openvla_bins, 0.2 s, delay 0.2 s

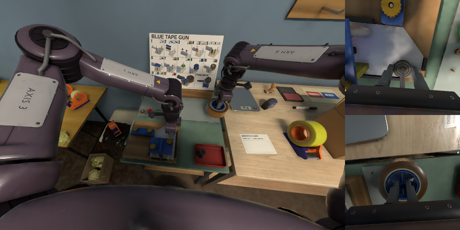R 253 -56 637, 0 61 80, -10 79 -60, 15. L -5 85 616, 0 60 80, 10 -79 60, 43. Base. Head 6 53. Camera 1438, 0 -60 -80

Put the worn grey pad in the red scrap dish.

128 128 128 128 128 128 20 128 122 121 128 128 128 75 128 128 128 128 128
